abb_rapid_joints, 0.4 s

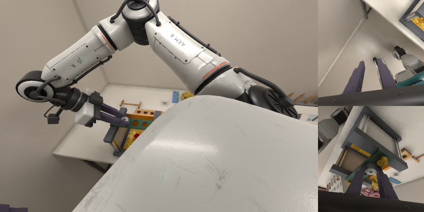R joints 112 19 -121 93 -64 102 7, 388 -211 193, -33 -47 -82, 82 -57 0, 32. L joints 111 36 -89 121 111 -93 -114, 339 109 267, 0 0 -100, -34 -94 0, 35. Torso joints 387. Base. Head -57 46. Camera 114 -67 557, 38 -58 -72, -84 -55 0
T_ROB_R: MoveAbsJ [112.2,19.5,-121.3,92.6,-63.8,102.1,7.2], vmax, fine, tool0;
T_ROB_R: g_MoveTo 32.3;
T_ROB_L: MoveAbsJ [110.8,35.7,-89.1,120.6,111.0,-92.6,-114.2], vmax, fine, tool0;
T_ROB_L: g_MoveTo 34.9;
Set_torso [387.3];
Set_base [0.0,0.0,0.0];
Set_head [-57.0,46.0];

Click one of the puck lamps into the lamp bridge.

T_ROB_R: MoveAbsJ [112.6,20.1,-121.0,93.0,-63.7,102.1,7.1], vmax, fine, tool0;
T_ROB_R: g_MoveTo 0.7;
T_ROB_L: g_MoveTo 34.6;
Set_base [-0.2,-0.1,0.0];
Set_head [-56.9,46.0];
